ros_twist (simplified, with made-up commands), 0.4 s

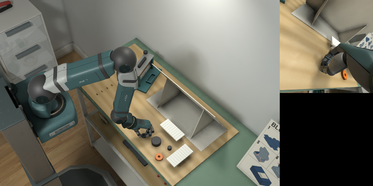R 414 -166 28, -3 -9 -100, 94 -33 0, 17, tips 15 29 124, 21 61 125, 4 62 125. Base. Camera -62 -895 1467, 33 52 -78, 83 -56 -2

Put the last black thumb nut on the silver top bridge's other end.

twist: {linear: {x: 0.033, y: 0.055, z: 0.119}, angular: {x: 0.00, y: 0.00, z: 0.16}}
gripper: {position: 0.002}
thumb: {thumb_x: 0.000, thumb_y: 0.000, thumb_z: 0.000}
index: {index_x: 0.000, index_y: 0.000, index_z: 0.000}
middle: {middle_x: 0.000, middle_y: 0.000, middle_z: 0.000}
cmd_vel: {linear: {x: 0.000, y: 0.000}, angular: {z: 0.000}}
